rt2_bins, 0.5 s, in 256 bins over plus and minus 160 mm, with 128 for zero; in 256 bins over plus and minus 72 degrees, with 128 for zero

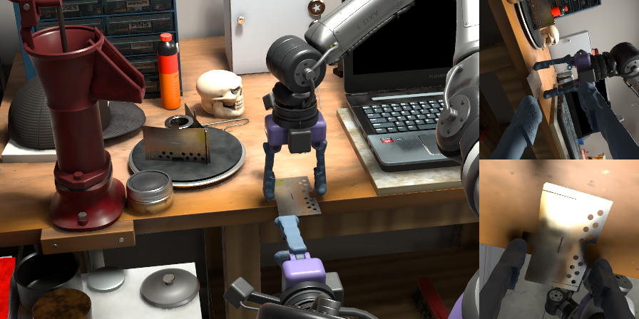R 249 -476 27, 0 0 -100, -100 0 0, 66. L 300 -259 81, 0 -100 0, 0 0 100, 40. Camera 450 561 701, -10 -86 -51, -99 13 -3

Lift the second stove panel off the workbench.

0 127 150 115 128 128 128 31 128 128 128 128 128 128 153
